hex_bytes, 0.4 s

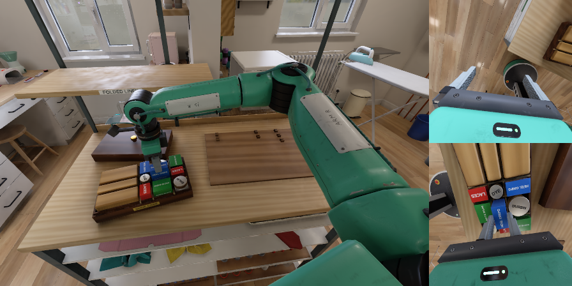R -186 425 408, 0 100 -1, -31 1 95, 30. L -579 274 169, 0 100 0, 92 0 38, 110. Base. Head -23 39. Camera 541, 0 63 77, 100 0 0

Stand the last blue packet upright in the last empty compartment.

8007FC86D8067F1800CE9800800800800800800000800800800800800
